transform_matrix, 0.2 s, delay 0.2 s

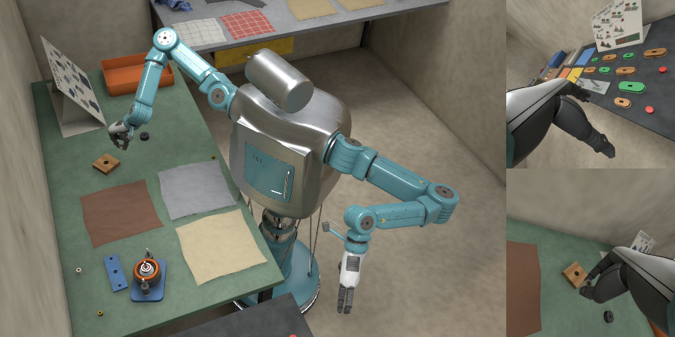R 285 -568 170, 0 -1 -100, 20 -98 1, 4, tips 15 33 124, 16 59 126, 6 45 63. L 400 430 282, 0 0 -100, -88 -47 0, 96, tips 15 12 123, 21 -106 124, 4 -106 125. Base. Camera 1127 581 1512, -57 -37 -73, -57 82 3
right matrix: 0.981 0.196 0.003 0.285 0.196 -0.981 -0.006 -0.568 0.002 0.006 -1.000 0.170; gripper: 0.004; thumb: 0.015 0.033 0.124; index: 0.016 0.059 0.126; middle: 0.006 0.045 0.063
left matrix: 0.468 -0.884 0.003 0.400 -0.884 -0.468 0.000 0.430 0.001 -0.002 -1.000 0.282; gripper: 0.096; thumb: 0.015 0.012 0.123; index: 0.021 -0.106 0.124; middle: 0.004 -0.106 0.125
base: 0.000 0.000 0.000

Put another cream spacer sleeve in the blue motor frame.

right matrix: 0.985 0.171 -0.003 0.328 0.171 -0.985 0.000 -0.501 -0.003 0.000 -1.000 0.172; gripper: 0.000; thumb: 0.017 0.040 0.122; index: 0.017 0.053 0.124; middle: 0.006 0.044 0.065
left matrix: 0.468 -0.884 0.003 0.400 -0.884 -0.468 0.000 0.430 0.002 -0.002 -1.000 0.282
